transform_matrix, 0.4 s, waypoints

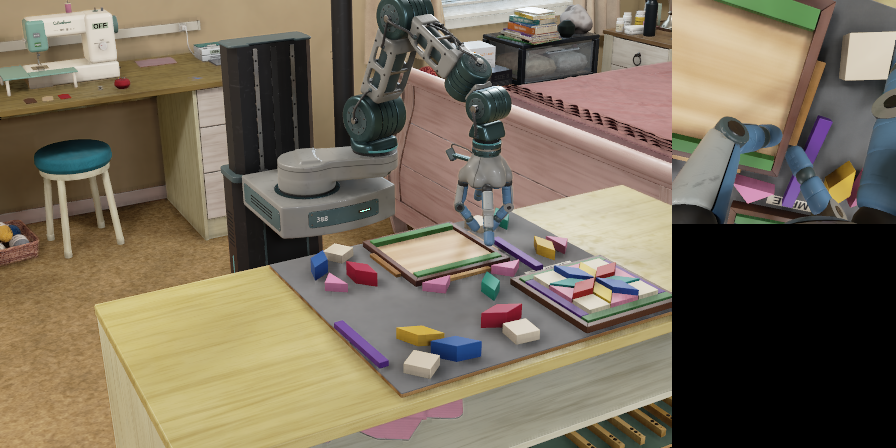R 445 239 71, -1 0 -100, 49 87 -1, 13, tips 0 -16 157, 124 0 138, 0 16 158, -124 0 138. Base. Camera 1927 -815 825, -83 40 -38, 44 90 -3
matrix: -0.871 0.492 -0.008 0.445 0.492 0.871 -0.004 0.239 0.005 -0.007 -1.000 0.071; gripper: 0.013; thumb: 0.000 -0.016 0.157; index: 0.124 0.000 0.138; middle: 0.000 0.016 0.158; ring: -0.124 0.000 0.138
base: 0.000 0.000 0.000

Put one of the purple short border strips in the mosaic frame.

matrix: -0.998 0.062 -0.001 0.500 0.062 0.998 0.000 0.283 0.001 0.000 -1.000 0.065; thumb: 0.000 -0.017 0.158
